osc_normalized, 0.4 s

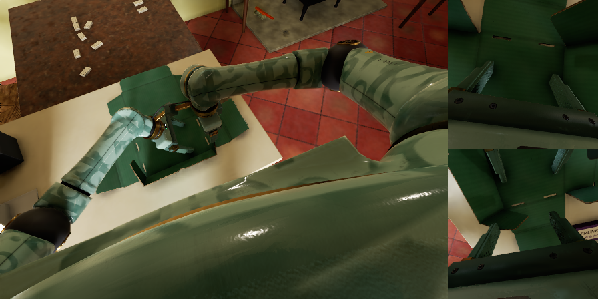R 396 -82 101, 11 1 -99, 99 6 11, 88. L 432 -7 18, -2 -59 -81, -100 3 0, 99. Base. Camera 96 -21 629, 36 -14 -92, -38 -93 0

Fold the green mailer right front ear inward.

[0.189, 0.021, -0.049, 0.003, -0.030, 0.004, -0.59, 0.000, 0.000, 0.000, 0.000, 0.000, 0.000, -0.81, 0.000, 0.000, 0.000]
